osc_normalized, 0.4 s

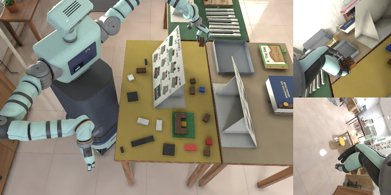R 514 -347 963, -11 -18 -98, 84 -54 0, 13, tips 13 27 105, 17 52 105, 3 52 105. L 489 599 972, 12 -17 -98, -82 -57 0, 27, tips 13 -19 105, 18 -59 105, 3 -59 105. Base. Camera 893 -406 2014, -33 40 -86, 77 64 0

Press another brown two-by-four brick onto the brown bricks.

[0.002, 0.001, -0.001, 0.000, 0.000, 0.000, 0.68, 0.000, 0.000, 0.000, 0.000, 0.000, 0.000, 0.000, 0.000, 0.000, 0.211, -0.582, 0.290, -0.004, 0.000, -0.104, 0.69, 0.000, 0.000, 0.000, 0.000, 0.000, 0.000, 0.000, 0.000, 0.000, 0.000, 0.000, 0.000]
